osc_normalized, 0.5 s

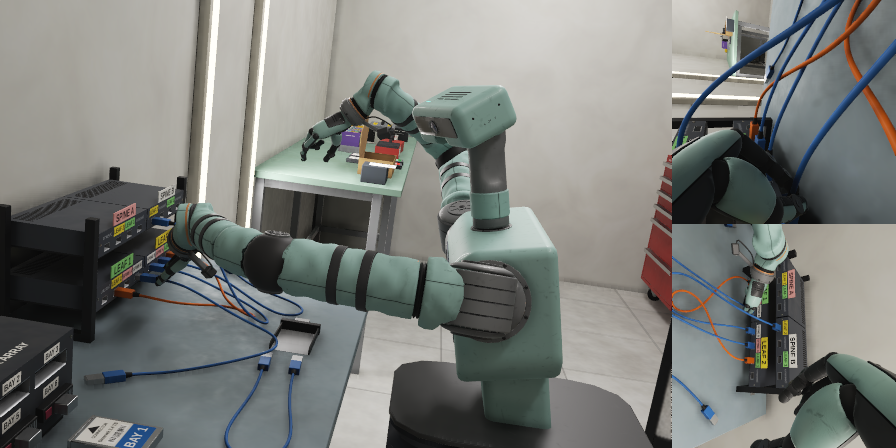R 438 -353 314, 28 -41 -87, 83 56 0, 26, tips 13 12 104, 13 66 105, 5 36 62. L 683 -111 67, 59 -1 -81, 1 100 0, 0, tips 14 -29 104, 14 -45 105, 5 -37 60. Base. Camera 204 1256 561, 10 -97 -23, -98 -13 11

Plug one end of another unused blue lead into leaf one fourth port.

[0.002, 0.000, -0.001, 0.000, 0.000, 0.000, 0.35, 0.000, 0.000, 0.000, 0.000, 0.000, 0.000, 0.000, 0.000, 0.000, 0.012, -0.001, -0.002, 0.000, 0.000, 0.000, 1.00, -0.003, 0.008, 0.001, -0.008, -0.007, 0.004, -0.004, -0.001, 0.000, 0.000, 0.000, 0.000]
